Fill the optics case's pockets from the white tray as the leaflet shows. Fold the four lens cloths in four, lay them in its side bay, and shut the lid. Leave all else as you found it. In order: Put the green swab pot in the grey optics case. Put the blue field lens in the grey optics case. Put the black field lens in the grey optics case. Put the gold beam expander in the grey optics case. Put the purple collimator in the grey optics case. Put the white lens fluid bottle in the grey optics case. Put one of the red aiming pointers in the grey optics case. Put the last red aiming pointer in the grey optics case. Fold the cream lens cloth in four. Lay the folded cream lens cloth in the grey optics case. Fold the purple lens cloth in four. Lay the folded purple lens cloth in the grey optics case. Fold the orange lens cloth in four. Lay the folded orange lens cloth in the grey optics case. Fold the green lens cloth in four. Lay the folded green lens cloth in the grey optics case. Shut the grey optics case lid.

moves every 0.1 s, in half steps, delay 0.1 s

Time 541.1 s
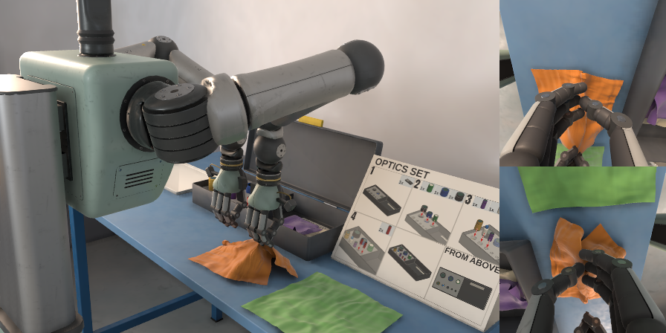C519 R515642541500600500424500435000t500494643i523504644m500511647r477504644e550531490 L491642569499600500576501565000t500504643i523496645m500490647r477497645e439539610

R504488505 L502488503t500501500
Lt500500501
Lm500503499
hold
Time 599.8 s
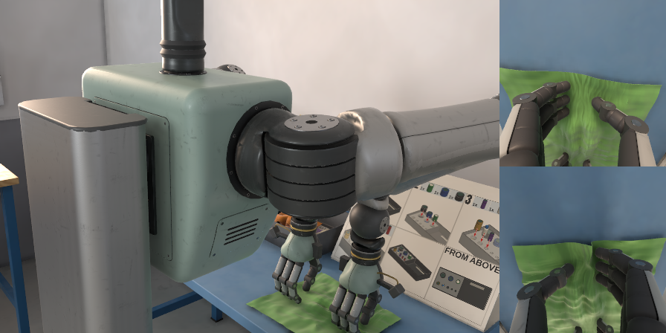C519 R562662482499600499424499435028t500479642i523526645m500525646r477525646e598546436 L533662514500600500576500565029t500521642i523475645m500474645r477474645e488552557

Rt500505499i500494499m500495499r500495499 L502502503t500495499i500505500m500505500r500506500
R504500502t500505500i500495500m500495500r500495500 L502502503t500495500i500505500m500505500r500505500
Rt500504500i500496500m500496500r500496500 L502502503t500495500i500505500m500505500r500504500
R502500503t500504500i500497500m500496500r500496500 L502502503i500504500m500504500r500504500
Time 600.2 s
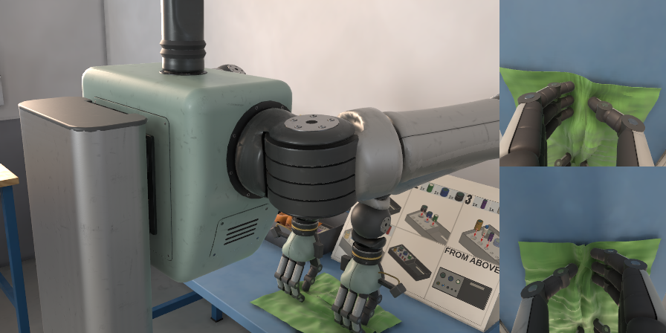C519 R562662483500600500424499435018t500484642i523520645m500520645r477520645e598546436 L534662515500600500576500565019t500516642i523480645m500480645r477480645e488552557

R502500503t500504500i500496500m500496500r500496500 L502502503500500500500t500496499i500504500m500504500r500504500
R502500503m500496500r500496500 L502502503t500496499i500504500m500504500r500504500
Rt500504499i500496500m500496500r500496500 L502502503t500496499r500503500
R501500502t500504499i500496500m500496500r500496500 Li500503500m500503500r500503500
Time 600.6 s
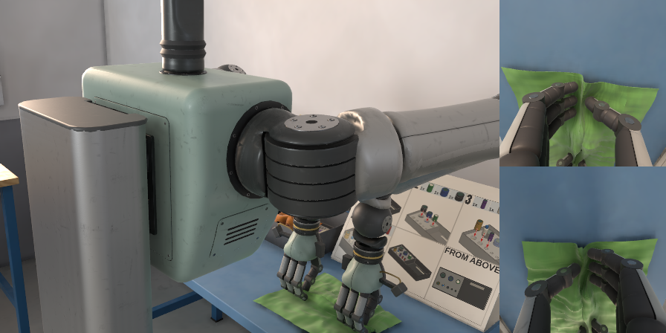C519 R563662484500600500424499435009t500489642i523515645m500516645r477515645e598546436 L535662516500600500576500565008t500511641i523485645m500485645r477485645e488552556

R504500502t500504499m500496499r500496499 L501500502t500497500i500503500m500503500r500503500
R504500502t500504499i500497499m500496499 L502500503t500497500
R502500503i500497500r500497500 L502500503i500502500m500502500r500502500
R502498503t500503500m500497500 L501500502t500497500i500502500m500502500r500502500
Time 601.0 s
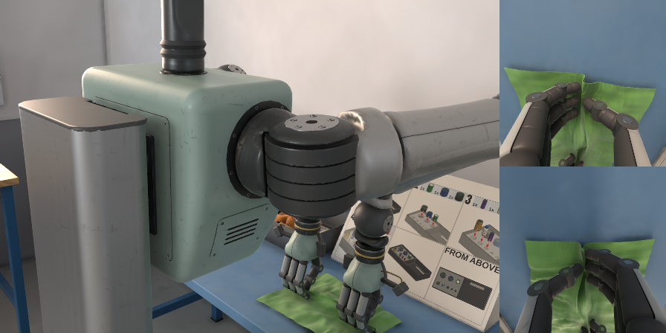C519 R564662484500600500424499435001t500492641i523511644m500512645r477512645e598546437 L536662517500600500576500565002t500508641i523488644m500488645r477488645e488552556

Rr500498500 L501498502i500502500m500503500r500502500
R501498502t500503500i500498500m500497500r500498500 L502498503t500497499i500502500r500502500
R502498503t500504499i500497499m500496499r500497499 L502498503t500497499i500502500m500503500r500503500
R504498502 L501498502i500502500m500504499
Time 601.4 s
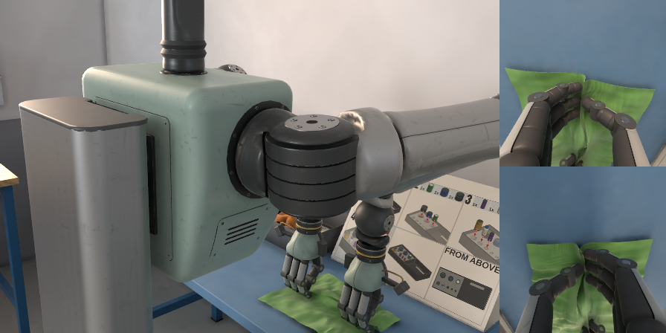C519 R565662485500600500424500435001t500493642i523510645m500511645r477510645e598545437 L537662517500600500576500565000t500507641i523491644m500489645r477490645e488552556

Rm500495499 Lt500496499i500502500
R499498498i500498500r500498500 L500498500i500502500r500502500
Rt500504498
R497496500r500498500 L499496498t500496499m500505499
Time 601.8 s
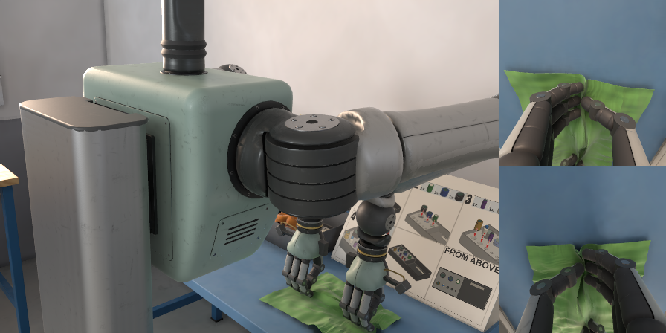C519 R565662485500600500424500435000t500493642i523508644m500511646r477508645e598545436 L537662518500600500576500565000t500506642i523492644m500489645r477492645e488552556

R499494498t500505498m500495498 Li500501500r500501500
L497494500r500501500
R499496498m500494498 L497494500t500495498i500502500m500506498r500502500
R497494500i500498499r500499499 L499494498
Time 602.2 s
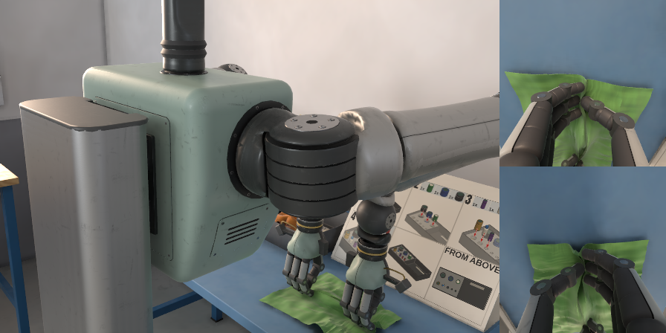C519 R565661485500600500424499435000t500494642i523507645m500511646r477507645e598545436 L537661518500600500576500565000t500506642i523494644m500489646r477493645e488551557

Lm500507498
Ri500498500 Lt500495498
Ri500499500r500499500 Li500501500
Lt500494498
Rt500505498 Lr500501500
R499498498 Li500501500m500508498
R499494498 L499494498t500494497r500502499
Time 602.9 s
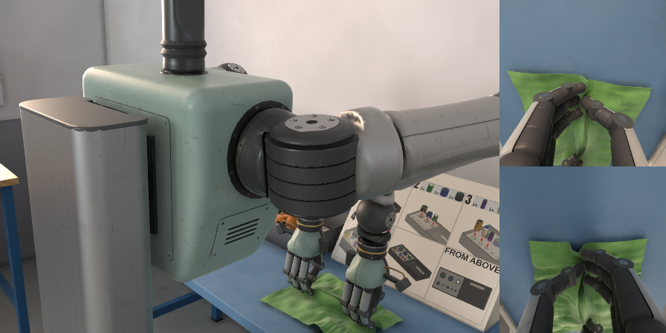C519 R565661485500600500424499435000t500494642i523506645m500511646r477506644e598545436 L537661517500600500576500565000t500505643i523495645m500489647r477495645e488551556

R499490498 L499490498i500501500
R497488500 L499486498t500493497i500501500m500509497r500502499
R497486500 L499484498
R498482501m500493498 L499482498
